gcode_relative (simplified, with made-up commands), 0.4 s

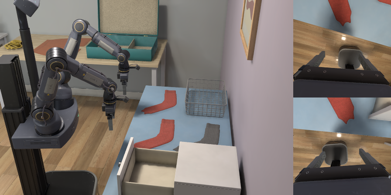R 411 -168 933, 0 0 -100, 0 -100 0, 110. L 467 199 955, 0 0 -100, 0 -100 0, 110. Base. Camera 599 -1677 1892, 0 88 -47, 100 -1 -1

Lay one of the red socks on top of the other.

T1 G91 G1 X0.5 Y0.1 Z-0.2
T2 G91 G1 X0.5 Y0.0 Z-0.6
M100 (base) 68.1 25.9 -2.7
